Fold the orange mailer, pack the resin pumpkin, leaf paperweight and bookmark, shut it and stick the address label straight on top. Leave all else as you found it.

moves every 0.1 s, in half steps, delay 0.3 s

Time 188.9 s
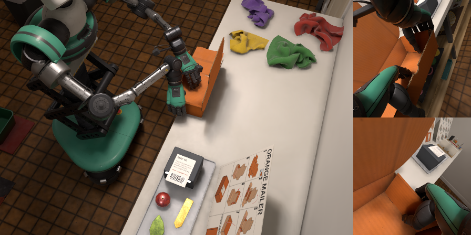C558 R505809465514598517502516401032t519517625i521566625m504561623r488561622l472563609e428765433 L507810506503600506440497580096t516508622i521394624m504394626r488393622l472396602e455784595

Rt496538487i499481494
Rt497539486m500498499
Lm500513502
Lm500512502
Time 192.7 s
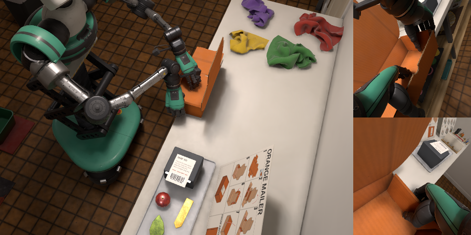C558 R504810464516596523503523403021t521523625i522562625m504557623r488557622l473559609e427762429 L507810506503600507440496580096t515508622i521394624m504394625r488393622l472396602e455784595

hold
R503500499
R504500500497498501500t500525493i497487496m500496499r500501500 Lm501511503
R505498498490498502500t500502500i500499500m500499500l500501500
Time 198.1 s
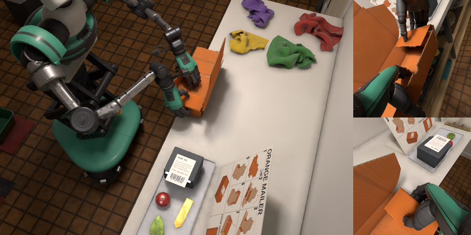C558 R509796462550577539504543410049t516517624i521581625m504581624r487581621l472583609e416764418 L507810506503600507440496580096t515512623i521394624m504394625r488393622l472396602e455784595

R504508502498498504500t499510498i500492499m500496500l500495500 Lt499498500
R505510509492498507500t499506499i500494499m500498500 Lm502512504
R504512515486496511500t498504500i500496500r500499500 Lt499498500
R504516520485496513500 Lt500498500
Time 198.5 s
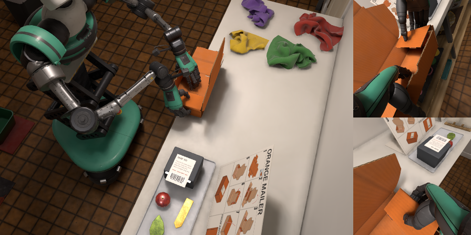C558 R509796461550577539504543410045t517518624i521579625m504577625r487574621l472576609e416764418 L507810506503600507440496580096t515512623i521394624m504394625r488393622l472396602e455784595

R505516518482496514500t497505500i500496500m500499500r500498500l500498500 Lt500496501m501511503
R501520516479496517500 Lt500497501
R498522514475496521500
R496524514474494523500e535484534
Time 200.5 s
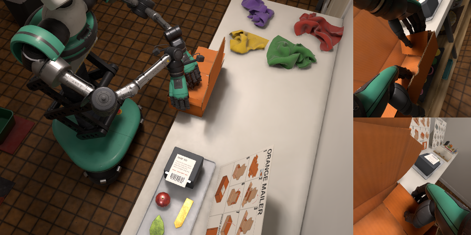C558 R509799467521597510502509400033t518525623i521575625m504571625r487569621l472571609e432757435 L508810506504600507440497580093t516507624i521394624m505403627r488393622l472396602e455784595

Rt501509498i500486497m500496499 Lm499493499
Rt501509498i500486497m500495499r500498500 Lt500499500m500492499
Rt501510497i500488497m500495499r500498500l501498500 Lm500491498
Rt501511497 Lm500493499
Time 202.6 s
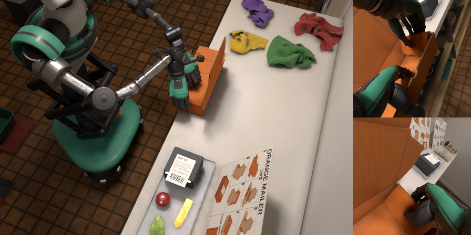C558 R509799467521597510502509400028t518527624i520572625m504567625r488564621l472565610e433757435 L508810506503600507440496580096t516507623i521394624m504392625r488393622l472396602e455784595

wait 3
Lm501504500
Lt499500500
hold
Lm500503501
hold
hold
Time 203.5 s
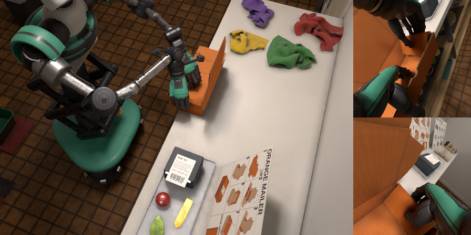C558 R509799467521597510502509400029t518526624i520572626m504567625r488564621l472565610e433757435 L508810506503600507440496580096t516507623i521394624m504394625r488393622l472396602e455784595

hold
hold
hold
hold
Lm500502501
hold
hold
hold
hold
hold
hold
hold
hold
hold
hold
Lm500501500
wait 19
Lm499501501
hold
hold
hold
hold
hold
hold
hold
Lm501500500
hold
hold
hold
hold
hold
hold
hold
hold
hold
Lm499500500
hold
hold
hold
hold
Lm500500501
hold
hold
hold
hold
Lt501500500
hold
hold
hold
hold
Lt499500500m500500499
hold
hold
hold
hold
Lm501500501
hold
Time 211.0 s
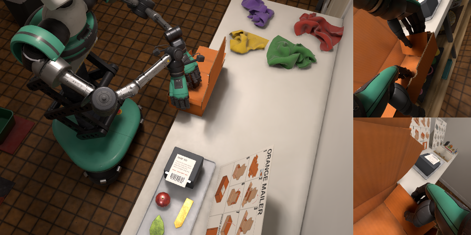C558 R509799467521597510502509400029t518526624i520572626m504567625r488564621l472565610e433757435 L508810506503600507440496580096t516507623i521394624m504394625r488393622l472396602e455784595

hold
Lm500500501
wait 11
Lm500499500
hold
hold
hold
hold
Lm500500499
hold
hold
hold
Lm500500501
hold
hold
hold
hold
hold
Lm500500501
hold
Lt499500500
hold
hold
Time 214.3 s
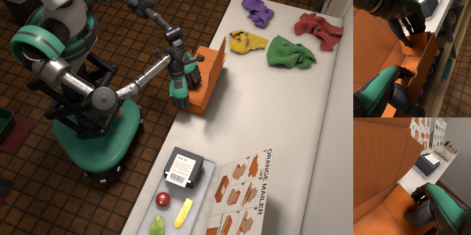C558 R509799467521597510502509400029t518526624i520572626m504567625r488564621l472565610e433757435 L508810506503600507440496580096t515507623i521394624m504394626r488393622l472396602e455784595

hold
hold
hold
hold
Lt501500500m500499500
hold
hold
hold
hold
hold
hold
hold
Lm500499499
hold
hold
Lt499500500
Lm500500501
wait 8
Lt501500500
hold
hold
hold
hold
hold
hold
Lt499500500
hold
Lm500500501
hold
hold
hold
hold
hold
Lm500499500
hold
hold
Rt499500500i500498500 L503506499503500504500
Rt500499500i500501500 L507504499506502507500
Rm500501500r500501500l500501500 L509502500507502510500
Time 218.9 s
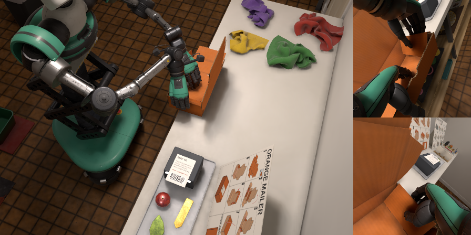C558 R509799467521597510502509400029t518526624i520572626m504567625r488564621l472565610e433757435 L508810506503600507440496580096t516507623i521394624m504394626r488393622l472396602e455784595

Rt500498500i500502500m500502500r500502500l500502500 L511502501508502511500m499500500
Rt500497500i500502500m500503500r500503500l500503500 L508508502507502510500
Rt499496500i500503500m500504500r500504500l500504500 L506518501
R500504500503500499500t499496500 L504526502m500502500
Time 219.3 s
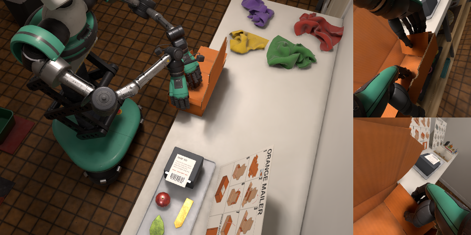C558 R509799467521597510502509400031t518525624i520574626m504568625r488564621l472566610e433757435 L508809507500600510441492580096t516507623i521394624m504392625r488393622l472396602e456783594

R501508498507502494500i500501500 L503534504
R503514499509504491500i500499500 L503536504m500502501
R504516497510504489500t499499500 L501534503m499502502
R503518499504502497500 Lm499503503
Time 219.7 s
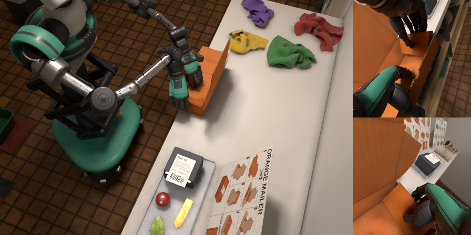C558 R508800467521597511502511401039t518521624i520577626m504572625r487568621l472570610e432757435 L509809507499599510442491581096t516507623i521394624m504392624r488393622l472396602e457782593

R502520501491500509500t499500500
R502522505483500518500t499501500
R501522507479498521500e525486536 Lm499503503
R500528500484498521500t498502500e522480528
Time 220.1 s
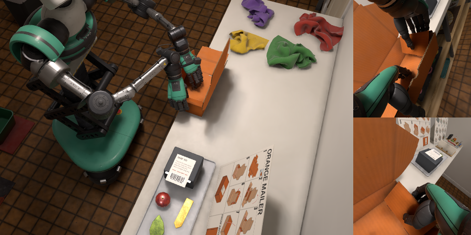C558 R508802467526595514501515401040t518519624i520576626m504572625r487569621l472570610e430760433 L509810507500600509442493581096t516507623i521394624m504393624r488393622l472396602e457783593

R497538492486498520500t497503500e516486523 Lm499503503
R498536490491500515500i500499500e508496517 Lm499503503
R498530490t495507500 Lm498503503
R500522491497500505500t493509500 Lm498504504
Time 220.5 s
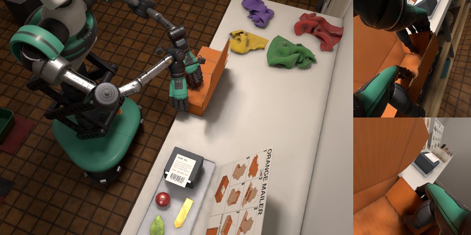C558 R507806468513599503501503400042t520517624i520576626m504572625r487569621l472570610e435757439 L509810507500600508442494581096t516507623i521394624m504393624r488393622l472396602e457783593

Rt492510500
R501522489t491511499
Rt491512499
Rt489506499i501498499r500505500l500506500 Lm498504502
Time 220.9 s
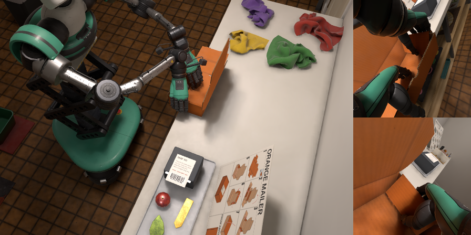C558 R507807468509600502501502400044t522515624i520575626m504572625r487569621l472570610e436756441 L509810507501600508442494581096t516507623i521394624m504393625r488393622l472396602e456783594

Rt493508499i501495499m500499500r500499500l501500500
R497522488t494509499i500495499
hold
R494520489m500499500
R494520489498500504500
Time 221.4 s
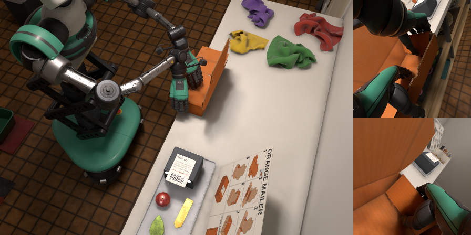C558 R507807468509600502501502400043t522514624i521573625m504572625r487570621l472572610e436756441 L509810507501600507442495582096t516507623i521394624m504393626r488393622l472396602e456783594

R492520488
R492520488498500504500e496498489
R493520486501500503500i500498500e496494485 Lm499504501
R494518484506500501500e491494476
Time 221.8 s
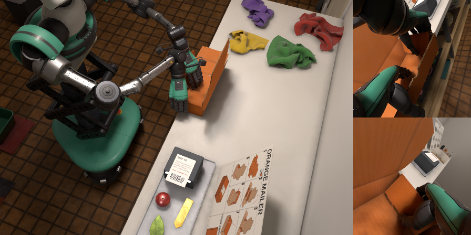C558 R506807468510599503501503400042t524514624i521571625m504571625r488568621l473570610e435756440 L509810507501600507442495582096t516507623i521394624m504393626r488393622l472396602e456783594

R494518484511500501500e486500474
R494518484512500499500
R493516486512500499500t490512499 Lm498504503
R493514486512498499500
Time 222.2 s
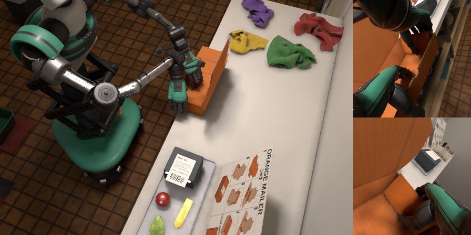C558 R506808468512599508501507400043t526512624i521569625m504571625r488568621l473570610e434755437 L509810507501600507442494582096t516507623i521394624m504393624r488393622l472396602e456783594

R494514484512498499500
R495512487509500500500
R494510489t489514499
Rt489516499i500499500 Lm498504503
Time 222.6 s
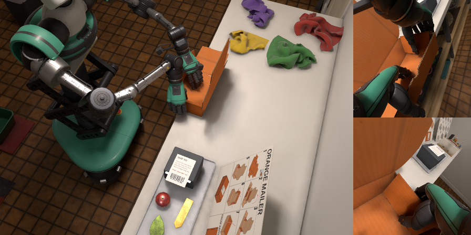C558 R505808467515597518502517402044t527511624i521569625m504571625r488568621l473570610e431756432 L509810507501600508442494582096t516507623i521394624m504393625r488393622l472396602e456783594

Rt489517499i500498500m500499500
R504502497500500500500t489519498i500498499 L504502497500500500500
Rt489519498i500498499
Rt491518498i500496499m500499499
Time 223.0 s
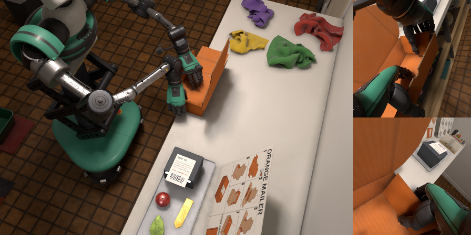C558 R505809467516597521501521402044t527511624i521569625m504571625r488568621l473570610e430757430 L510810507501600507442494582096t516507623i521394624m504394625r488393622l472396602e456783594

Rt494515498i501491498 Lm501498498
Rm500499499
Rt494516498i500490498m500499500 Lm501498498
Rt494517497i500489498 L501504498m501498499
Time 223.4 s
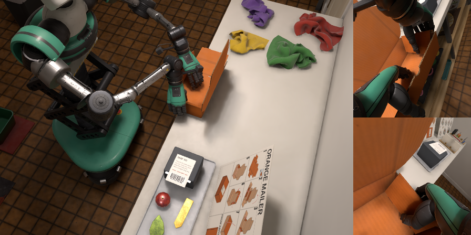C558 R506808467516596521500521402039t524516624i520572625m504569624r488568621l473570610e430757430 L510809506502600507443496582096t516507623i521394624m503396627r488393622l472396602e456783594

R494508495502498501500t495518497i500488498m500499500 L499518502505498504500
R488510492504496500500t495519497m500499500 L496534503509498509500
R489510490504496500500t495520496i500487497 L496538505511498510500
R493510492t493522496m500499500
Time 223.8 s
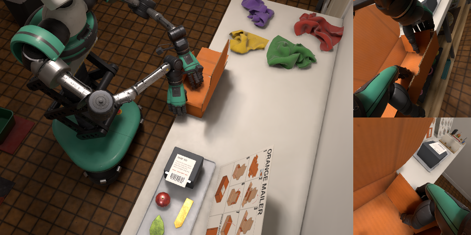C558 R506808467516596521500521402038t524517624i520572625m504568624r488568621l473570610e430757430 L510810506501600507442495582096t516507623i521394624m504394625r488393622l472396602e456783594

Rt492523495i500487497 Li500501501m500502503
R496508494501500503500t492524495m500499500 Lm500503503
Rt492525494m500499499 Lm499504504
Rt492526494i499486496m500498499
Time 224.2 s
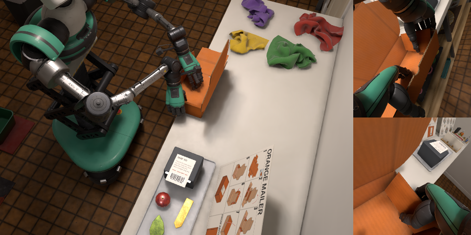C558 R504809466517596523502523403037t527517624i520570625m504567624r488568621l473570610e429757429 L510810507501600508441494581096t516507623i521394624m505392622r488393622l472396602e456783593

R496508494t492527493 Lm499504504
Rt492528493i500485496 Li501499500m499503504
Rt492529492i500485496 Lm499503504
Rt492530492i500484496m500499500 Li501498499m499503504
Rt492531491 Li500499500m499503504
Rt493532491i499482495m500498500
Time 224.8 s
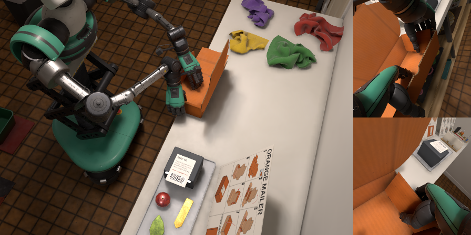C558 R504809466517596524502524403035t527518624i520570625m504565623r488568621l473570610e428757428 L510810506502600507442495581096t516507623i521396625m504393624r488393622l472396602e456783594

Rt493533490m500498499
Rt493534490i499481494m500497499
Rt493535489i500480494
hold
Rt493537488i500479494
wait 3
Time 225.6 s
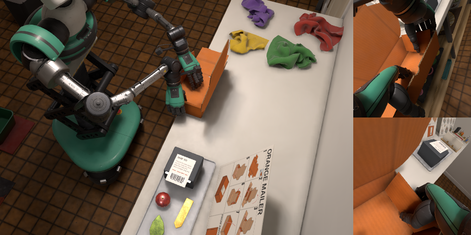C558 R504809466517596523502523403033t528519624i521570625m504564623r488568621l473570610e428757428 L510810506502600507442496581096t516507623i521394624m504393625r488393622l472396602e456783594

hold
Lm499503503
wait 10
Lm499503502
hold
hold
hold
hold
hold
hold
Lt501500500
hold
hold
hold
hold
Lt499500500m499504503
hold
hold
hold
hold
hold
hold
Lm498504503
hold
hold
hold
Lm499504504
hold
hold
hold
Rt492536488i499479493m501497499 Lt500504500
Lm499503502
hold
Lt499501500
Rt495534489i500480494
R502506496496500505500t495517497i500490498m500498499
R510502502490502507500t499500500i499500500m500501500 Lt500497501
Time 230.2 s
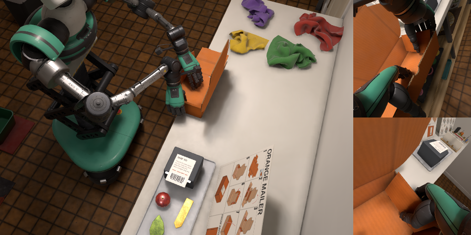C558 R504809466517596523502523403033t528519624i521570625m505565623r488568621l473570610e428757428 L509810506502600507442496581096t515514623i521394624m504393626r488393622l472396602e456783594

R517498506485504508500t500499500i499501500r500501500l500501500 Lm500505502
R524496509481506507500t500499500i500501500m500502500r500502500l500502500 Lt500496501
R523496508484504506500t500499500i501501500m500502500r500503500l500503500
Rt500498500i501501500m500502500r500504500l500504500 Lm501505502
R510500502t494497500i501504500m500507501r500508500l500508500 L502536505512504512500
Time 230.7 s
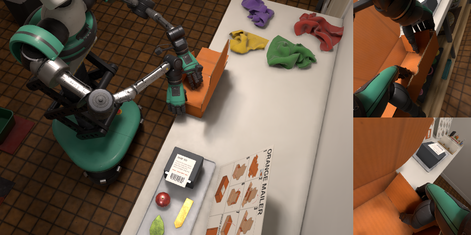C558 R505808467514597517499518402038t527516624i520572625m505566624r488568621l473570610e431756432 L509810506502600507442496581096t515513623i521394624m503393625r488393622l472396602e456783594

Rt491498500i501504500m500509501r500507500 L506536507512510512500
Rt489500500i501504500m500509501r500505500 L507534508512514512500
Rt489502499m500503500 L508534511512514512500
R504504500t493504499i500500499m500499500r500499500l500499500 L508532511510514511500m502503503
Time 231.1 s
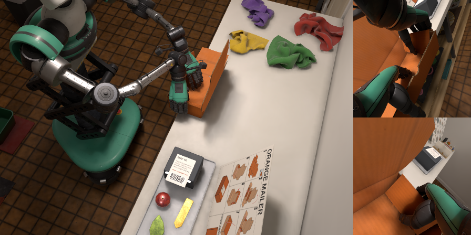C558 R507807467512599510497511401046t526514625i521577626m504572624r487573621l473576610e434755437 L510810506502600507442495582096t515511623i521394624m503394625r488393622l472396602e456783594

Rt498509500i500496500m500497500r500496500l500496500 L510532511510516511500
Rt501514499i499492500m500496500 L510532511510516511500
Rt502517497i499490499m500496499 L509532509511516510500m501502503
Rt501510498i500492499 L507532508511512510500t498499499
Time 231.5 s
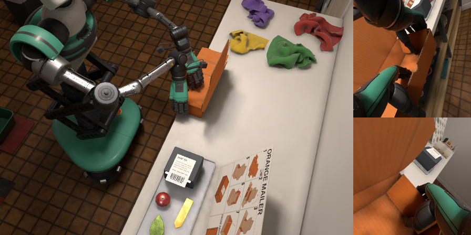C558 R507807468512599510497511401051t514514624i521581625m504579625r487578621l473580610e435755438 L511810507503600508450495587096t516511623i521394624m504395625r488393622l472396602e457782594

Rt500505499i500492499m500497500r500496500l500496500 Lm500501503
Rt499501500i500494499m500498500 Lt498498500m500500503
Rt499500501i500495500m500500501 Lt499498500m500499502
Rt499499500i500496500 Lt499498501m499499502
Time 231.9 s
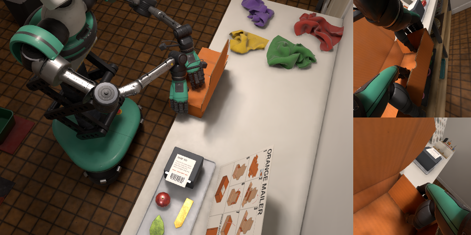C558 R507807468512599510497511401038t515523623i521579625m504574624r487574621l473576610e435755438 L513810508504600508459494591096t516511623i521394624m505396625r488393622l472396602e458781594

Rt499499500m500501500 Lm499498501
Rt499499500i500497500
Rt499499500 Lm499498501
Rt499499500 Lm499498502
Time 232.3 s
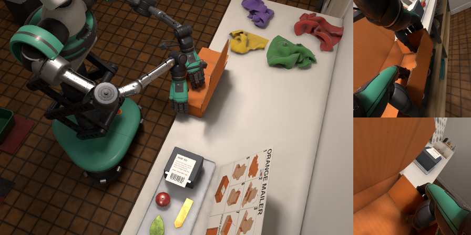C558 R507807468512599510497511401040t515521624i521579626m504574625r487570621l473572610e435755438 L513810508504600508460495592096t516509623i521394624m505396626r488393622l472396602e458781594

Lt498499500m499497502
hold
hold
Lt499499500m499496501
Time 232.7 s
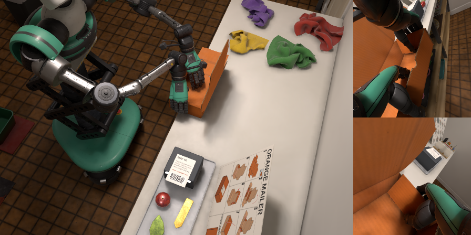C558 R507807468512599510497511401043t515519624i521579626m504575625r487570621l473572610e435755438 L513810508504600508460494592096t516508623i521394624m505395626r488393622l472396602e458781594

hold
Lm498495500
Lt499499500
hold
Rt500499500 Lm498495501
hold
Lm498494501
hold
Lt499500500
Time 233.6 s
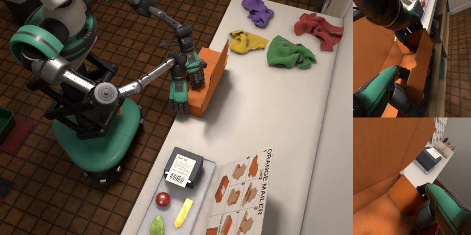C558 R507807468512599510497511401043t515519624i521579626m504575625r487570621l473572610e435755438 L513810508503600508460494592096t515507623i521394624m504395625r488393622l472396602e458781594

Lt500501500
hold
Lm498493501
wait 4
Lm498492500
hold
hold
hold
Lm498492500
Lm498491500
hold
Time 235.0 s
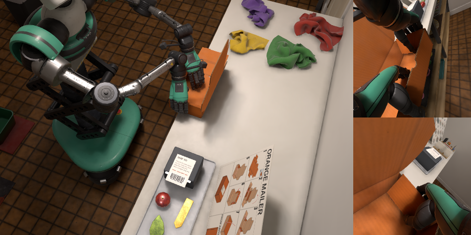C558 R507807468512599510497511401044t515518624i521579626m504575625r487570621l473572610e435755438 L512810508503600508460494592096t516508623i521394624m504394625r488393622l472396602e458781594

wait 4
Lt499499500
Lm498490500
hold
Lm498490499
hold
hold
hold
Lt499500500
hold
Rt499502500i500495499 Lm498490500
R503508499496500503500t500512498i500489498m500497499
R501510498494500504500t501526494i499482497m500493499
R499512497489500504500t503537488i499476495m500490498
R497512496489500506500t502530489i499476494m500491497
R498512495t502529489i499474493m500489497r500497500l500497500
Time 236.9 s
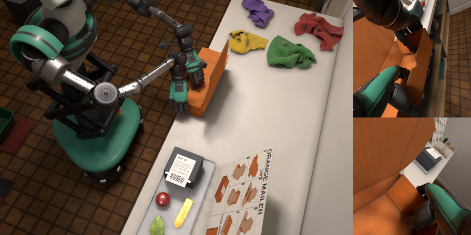C558 R507807468512599509497510401041t515520624i521578625m504574625r487570621l473572610e435755438 L512810508503600508460494592096t516508623i521394624m504394625r488393622l472396602e458781594

R497512492i499473493m500489497r500496500l500496500
R495512491t501528488r500496500l500496500 L504532502
R493512490t501530488
R493512490
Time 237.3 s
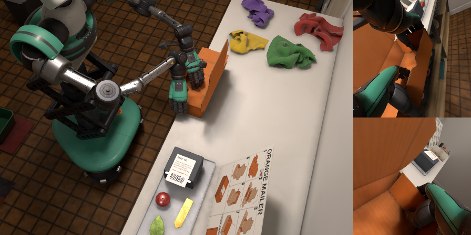C558 R506808467510599503497503400026t517530623i521574625m504569624r487570621l473572610e436755440 L512810508503600508460494592096t516508623i521394624m504393625r488393622l472396602e458781594

R493514490
R493514490504500502500t498531487m500494498 Lm497495500
R496514489509500500500 Lm497497500
R496514489512500499500 Lm497500501
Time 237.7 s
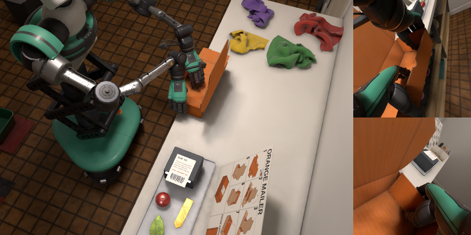C558 R505808467510599503497503400025t518529623i522572625m504566624r488566621l473568610e435755439 L513810508503600508460494592096t516508623i521394624m504390625r488393622l472396602e458781594

R496514489512500497500 Lt499500500m498502502
R496514489512500497500t496532486i499477493 Lm498504502
R493514490514500498500 Lm498506503
R495512491512500499500e486502478 Lm498507503
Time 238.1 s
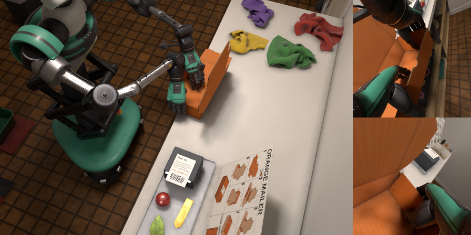C558 R505808466512599508497509400025t519529624i522572625m504565623r488566621l473568610e433756436 L513810508503600508461494592096t515508623i521394624m504385624r488393622l472396602e458781594

Lm498509503
R496512494t495534485i498479494m501497499 Lm498510503
Lm498511503
Lm498512504
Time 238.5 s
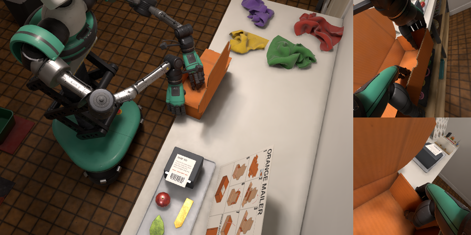C558 R504808465516597516497517401025t519527624i522570625m504564623r488566621l473568610e431757431 L513810508503600507461494592096t515509623i521394624m504386624r488393622l472396602e458781594

Lm498513504
Rt494534485 Lm498514504
Lm498515504
Lt500499500m499517504
Rt493534485i500480494m500497500 Lm499518504
Lm499519504
Lm499519504
Rt492534484 Lm499520503
Lm499521503
